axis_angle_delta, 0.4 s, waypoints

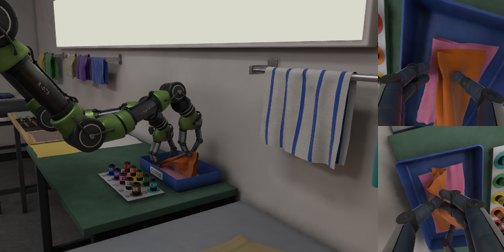R 707 -157 117, 1 0 -100, -99 11 -1, 0, tips 0 -5 146, 12 5 147, -12 5 147. L 671 -13 47, 0 0 -100, 99 14 0, 38, tips 0 28 146, 12 -27 147, -12 -27 147. Base. Camera 22 -1211 487, 53 82 -21, 84 -54 0

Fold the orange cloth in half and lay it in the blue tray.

right position: 0.0 0.0 0.0; gripper: 0.1; thumb: 0.0 2.6 -1.6; index: 0.0 -2.2 -1.2; middle: 0.0 -2.2 -1.2
left position: 0.3 0.0 -0.2; rotation: -0.01 -0.39 0.92 0.2; gripper: 2.6; thumb: 0.0 -0.7 0.0; index: 0.0 0.5 0.0; middle: 0.0 0.6 0.0
base: 0.0 0.0 0.0
